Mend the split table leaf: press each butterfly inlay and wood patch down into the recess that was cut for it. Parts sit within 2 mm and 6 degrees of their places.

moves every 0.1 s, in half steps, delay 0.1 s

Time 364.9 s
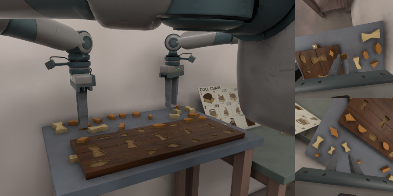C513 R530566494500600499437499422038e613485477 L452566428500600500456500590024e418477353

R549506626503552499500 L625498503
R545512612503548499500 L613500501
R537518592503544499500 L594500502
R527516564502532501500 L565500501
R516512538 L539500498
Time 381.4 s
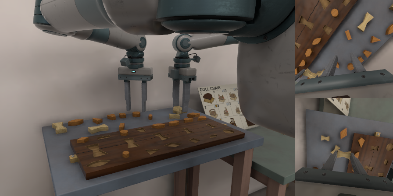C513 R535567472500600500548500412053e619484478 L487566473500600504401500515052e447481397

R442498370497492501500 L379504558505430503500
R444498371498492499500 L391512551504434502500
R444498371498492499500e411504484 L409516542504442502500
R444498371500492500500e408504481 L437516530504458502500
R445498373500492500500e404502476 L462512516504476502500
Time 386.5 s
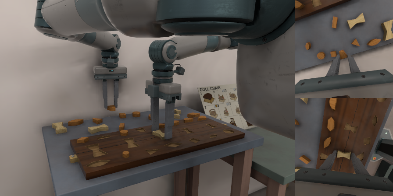C513 R515572426500600500556500417061e586490470 L464567485497600507405499468031e448483398

R536462556500498500488e552466521 L536496449500502500500
R554474585500496500500 L558496420500504500500e461488463
R568486606500496500500 L576496400498506499500e457486457
R578490618500496500500 L585496387e461480459
R582498623500496500500 L589500380498506499500e467486464
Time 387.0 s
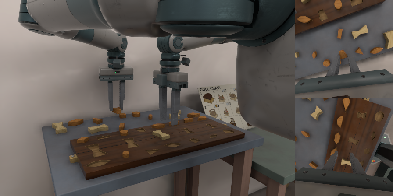C513 R523566440500600500557500418049e597483474 L473566473497600507405499470031e443480392

R581498625500496500500 L590500378498506499500e470488466
R581498625500496500500 L589498380498506499500e475494471
R579498624501496498500e600506508 L580498393e484494480
R579500624503496499500e593508504 L567498409496504498500e490498488
R581502625503496499500e586510500 L547500437e497500496
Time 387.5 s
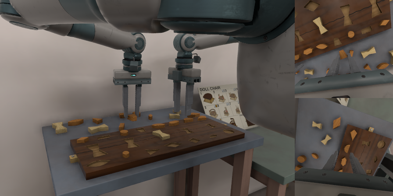C513 R540566467500600499560499420049e623483478 L491566449497600507404499473031e436477384

R577506623502496501500e575506499 L528500460
R571512610500496500500 L513500480498502499500
R559518590500496500500
R541516563
R524512536
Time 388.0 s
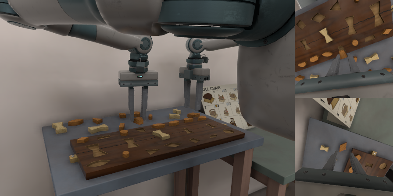C513 R552568487500600499562499422049e635484478 L494567444498600506403499475031e435477384

R512506516 L501498498
R504502505
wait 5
R499498497 L499498497
hold
hold
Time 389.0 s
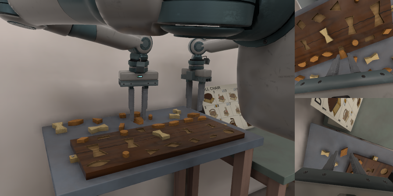C513 R554570490500600499562499422049e637485478 L494566444498600506403499475031e435477384

L506508489
L512516482
L513524480
L510526485
L505524491
L503522495
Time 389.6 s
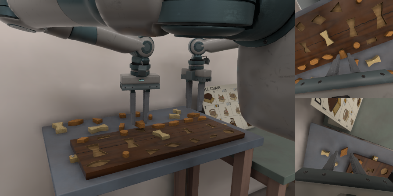C513 R554570490500600499562499422049e637485478 L496570441498600506403499475031e435480384

L500522496
L500524496
L498528495e500516500
R499498497 L498532492e500518500
L497528494500500500500e500516500
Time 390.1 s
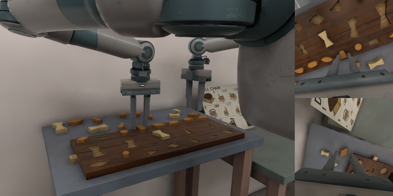C513 R554570490500600499562500422049e637485478 L496574441498600506403499475031e435482384

L497526494e500516500
L498516495e501508503
L499504497
L499500497
hold
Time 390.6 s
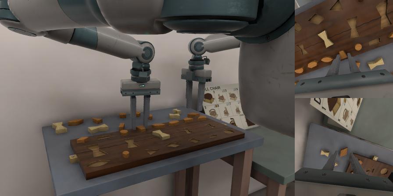C513 R554570490500600499562499422049e637485478 L496574441498600507403499475031e435481384

hold
hold
hold
hold
R501522498500500500492 L499500497500500500510
R501544498 L499498497500500500508
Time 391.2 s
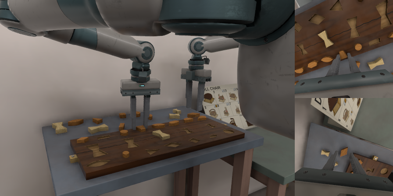C513 R554570490500600499562500422048e637485478 L496574441498600507403499475031e435481384

R502548496
R501534498 L501492498
L500476500
R499504497502500501475 L494460503500504500500
L467462523496516498500
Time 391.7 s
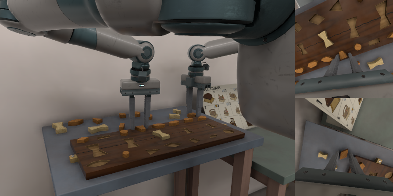C513 R554577490500600499562499422041e636489478 L496573441498600507403499475039e435481384

L434478547492530498500
R501498498 L415496561490540497500
R500494500 L412506564489542499500
R501474498 L432506547494532499500
R501452498 L457504529496520500500
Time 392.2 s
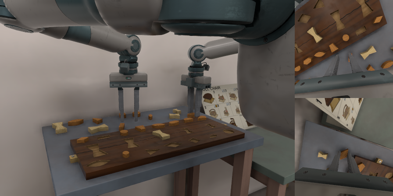C513 R554577490500600500562500422027e636489478 L485569449500600502400500493039e434479383

R501440498 L477500513
R501442498
R501460498
hold
hold
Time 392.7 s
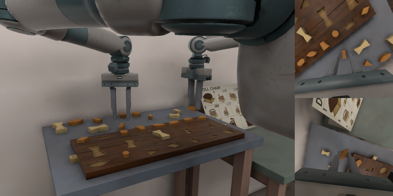C513 R554568490500600500562500422027e638484478 L479570453500600500400500502039e435481383

hold
hold
R491498470500498500500e486494501 L501522498500500500491e506512506
R479498441 L501544498e507520508
R463498408500496500500 L502548496
R455498385500494500500 L502534496
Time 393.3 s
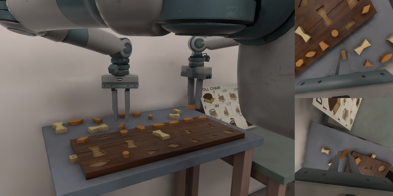C513 R553567487500600500563500422027e637483478 L479572454500600500400500502030e435482384

R450498372 L501514498
R449498366498494499500 L501504498502500501478
R449498366498494499500
R450498365498494499500
R450498365500494500500e410502495
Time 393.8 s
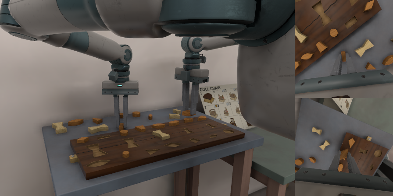C513 R544567463500600500565500424027e626484478 L479577453500600500400500502016e436483384

R450498365500494500500 L501496498
R449498366500494500500 L501478498500502500500
R450498365498494499500 L498458495500506500500
R450498365497494501500 L494442481500524500500
R451498367499494502500 L488442462500544500500
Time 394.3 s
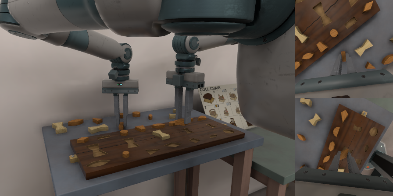C513 R532567434501600500569500427027e602485475 L479573453500600500400500504016e435481383

R455498381499494502500 L482456445500562500500
R462498401 L475470432500574500500
R475498432 L472484424500578500500e460490438
R486500458e465500486 L473492422498580499500e461492436
Re483498493 L474496421498580499500e462494435
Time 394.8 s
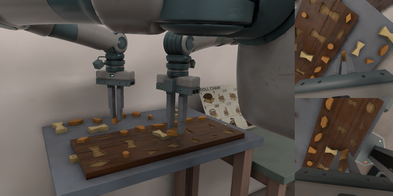C513 R524567414500600500571500429027e586487470 L474566442500600501411500546016e427477372

R500498491500498500500 L475498423499580502500e466496436
L478500431499576502500
L483502443499566502500
L488500459498548499500
L494500474498528499500
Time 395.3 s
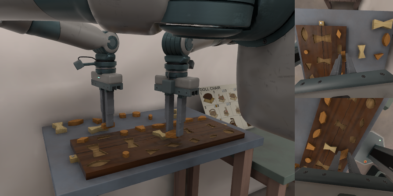C513 R524567412500600500571500430027e584486470 L469567428500600500446500584016e421477361

hold
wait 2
L503498499
hold
L503498499502500501500
hold
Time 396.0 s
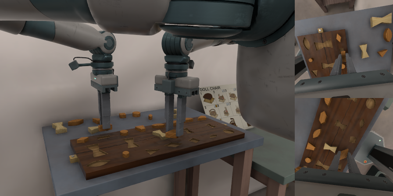C513 R524567412500600500572500430027e584486470 L469567426501600500453501588016e421477359

hold
hold
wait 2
R504498502 L504496500
hold
hold
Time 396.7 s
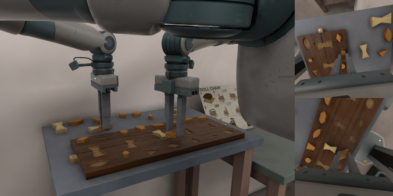C513 R524567412500600500572500430027e584486470 L469567426500600500453500588016e421477359

R504500500
hold
hold
R499506488 L498506490
R495516479 L494516481
R493522478 L495524479
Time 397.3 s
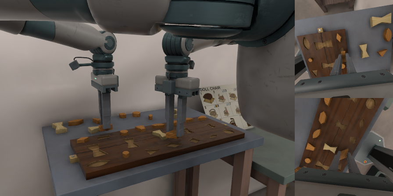C513 R524567412500600500572500430027e585486470 L469567426500600500453500588016e421477359

R495526484 L495526484
R498524492 L499524493
R502524496 L502522496
R503522499 L501522498
R504524502 L500526496
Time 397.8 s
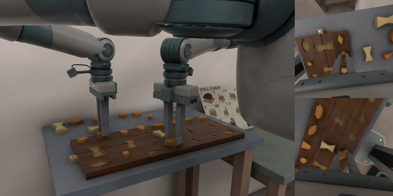C513 R523572409500600500572500430027e582490468 L468572423500600500453500588016e420480357

R504526502 L500530496
R504528502 L499534497
R504526502 L499530497
hold
R503516499 L501516498498500499500
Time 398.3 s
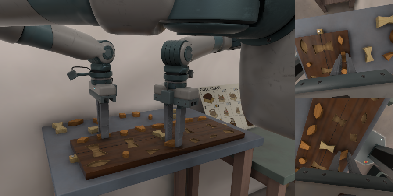C513 R523574409500600500572500430027e582492468 L468574423500600501453499588016e420481357

R503504499 L503504499e503496506
R503502499 L503502499
hold
hold
hold
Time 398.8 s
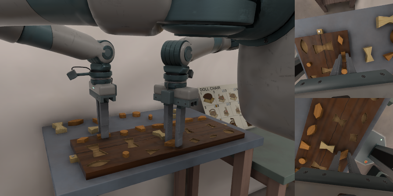C513 R523574409500600500572500430027e582491468 L468574423500600500453500588016e420481358

R503500499500502500510 L503500499500500500510
R503500499500502500508 L503498499500500500508
R503498499
R503492499 L503492499
R503476499500498500500 L503476499
R502460505 L501460503500494500500
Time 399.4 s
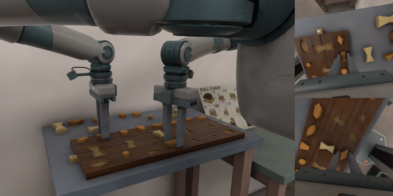C513 R523573409500600499571500430035e582491468 L468573423501600500453500588024e420480357

R494456533500490500500 L496454520500472500500
R489464564500482500503 L490462540500448500525
R480476601500476500500 L484474564500426500500
R475486623500472500500 L480486580499414502500e523494551
R474492638500470500500 L478492588499406502500e529498561
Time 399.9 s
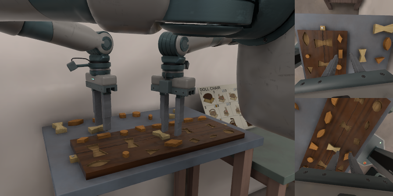C513 R521567417500600499576499435038e586486470 L466567428501600500435500576049e421478359

R471496643502468501500 L476494592501404503500e533500565
R473496644502468501500 L476496592502404501500e534502564
R470498645502468501500 L476498592502404501500
R470498645502468501500 L476498592502404501500
R471500643502468501500e500502500 L474498591502404501500
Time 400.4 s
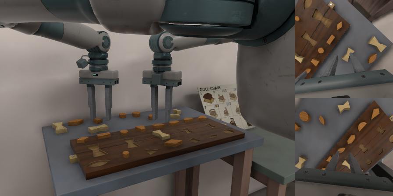C513 R515566445501600499588499453038e594484473 L461566446500600500402500520049e427477371

R473502644502468501500e495504497 L474502591502404501500
R472506642501468503500e480508494 L475506589502406501500
R475512627501470503500 L479514577500412500500
R480518605502474501500 L484518564500422500500
R487516572504480502500 L488516544502444501500
